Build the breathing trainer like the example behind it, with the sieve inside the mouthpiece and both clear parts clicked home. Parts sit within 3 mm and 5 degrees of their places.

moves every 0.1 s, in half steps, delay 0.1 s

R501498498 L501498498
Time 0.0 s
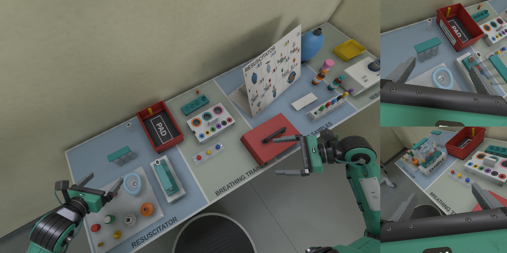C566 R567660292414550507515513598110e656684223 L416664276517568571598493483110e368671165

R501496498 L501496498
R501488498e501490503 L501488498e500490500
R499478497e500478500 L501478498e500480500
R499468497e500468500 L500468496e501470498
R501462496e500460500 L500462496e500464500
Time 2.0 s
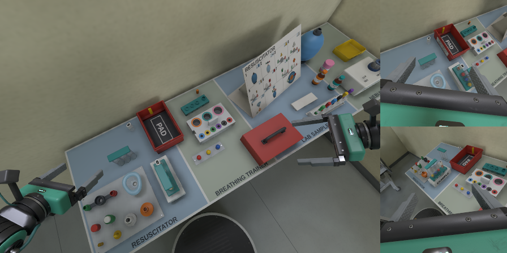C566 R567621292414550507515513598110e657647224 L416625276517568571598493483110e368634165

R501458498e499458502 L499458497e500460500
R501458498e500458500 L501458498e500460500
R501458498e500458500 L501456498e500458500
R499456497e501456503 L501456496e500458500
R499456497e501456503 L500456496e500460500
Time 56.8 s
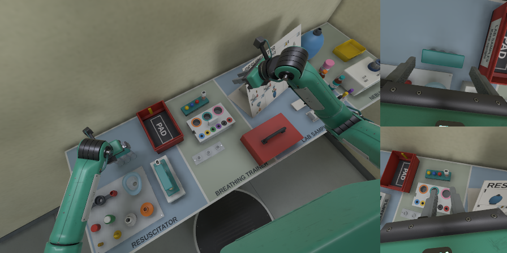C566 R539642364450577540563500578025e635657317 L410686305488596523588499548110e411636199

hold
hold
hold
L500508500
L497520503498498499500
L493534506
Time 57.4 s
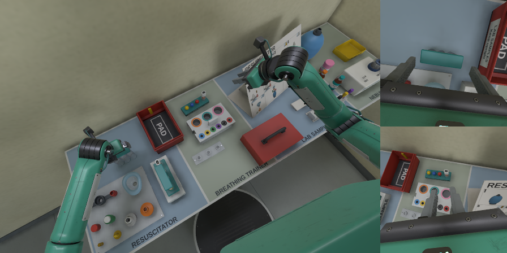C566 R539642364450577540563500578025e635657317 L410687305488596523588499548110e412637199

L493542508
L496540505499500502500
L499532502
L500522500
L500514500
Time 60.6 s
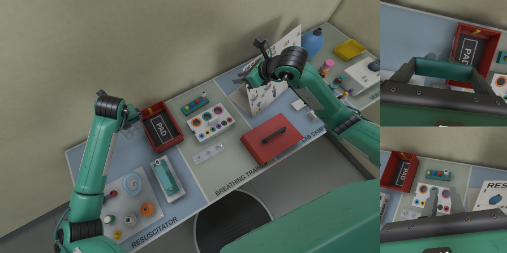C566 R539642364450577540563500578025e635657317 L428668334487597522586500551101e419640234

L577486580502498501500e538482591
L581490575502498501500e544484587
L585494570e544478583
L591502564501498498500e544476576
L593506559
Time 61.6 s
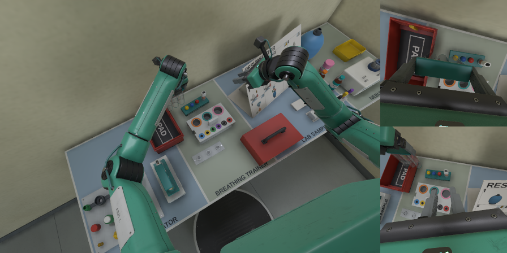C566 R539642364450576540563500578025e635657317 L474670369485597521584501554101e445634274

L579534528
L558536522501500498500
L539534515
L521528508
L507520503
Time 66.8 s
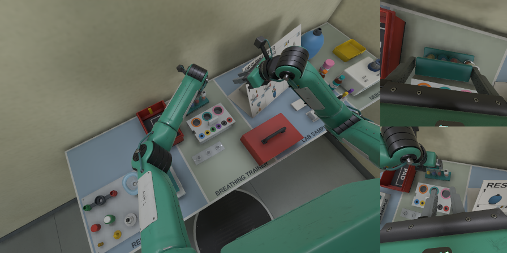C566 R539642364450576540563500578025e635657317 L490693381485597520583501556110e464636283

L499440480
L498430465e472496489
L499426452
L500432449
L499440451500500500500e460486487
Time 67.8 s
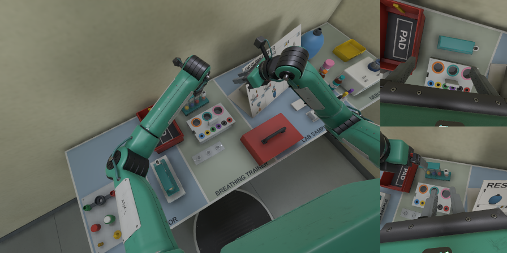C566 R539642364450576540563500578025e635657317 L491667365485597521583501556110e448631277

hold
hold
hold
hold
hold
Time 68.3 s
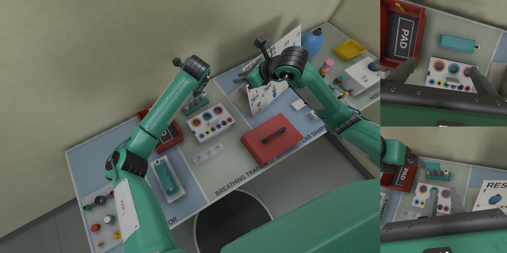C566 R539642364450576540563500578025e635657317 L491666364485597520583501556110e447631277

hold
hold
hold
hold
hold
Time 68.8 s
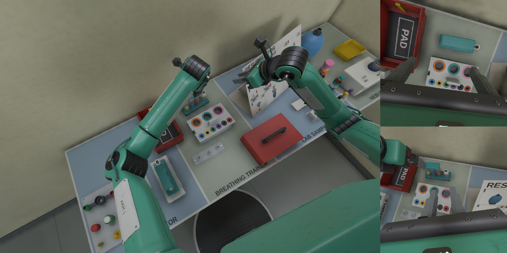C566 R539642364450576540563500578025e635657317 L491666364485597520583501556110e447631277

done
